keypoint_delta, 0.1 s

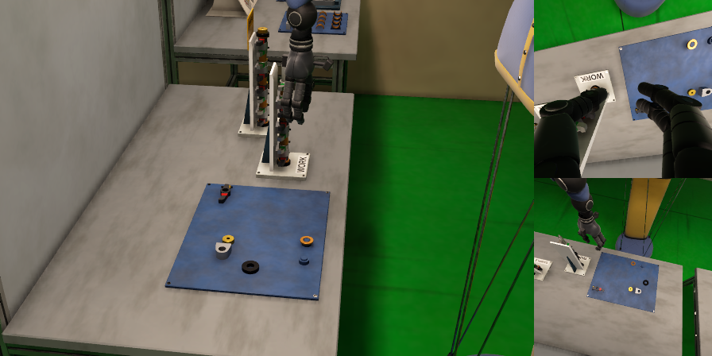R 86 774 1672, 0 100 1, -38 1 -92, 49, tips 0 -38 177, 15 34 178, -15 34 178. Base. Camera 1022, 0 51 86, 100 0 0

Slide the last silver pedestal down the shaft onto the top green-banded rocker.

R482520455505501490494500509t500503499i500494499m500494499 B500500500
